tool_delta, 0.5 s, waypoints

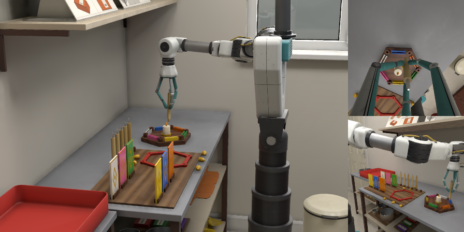R -31 654 2534, 0 100 -1, 98 0 -20, 11, tips 0 -11 200, 11 6 200, -11 7 200. Base. Camera 793, 0 27 96, 100 1 0

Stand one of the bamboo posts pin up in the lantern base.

R520506516500501500489t500508497i491494497m509494496 B500500500
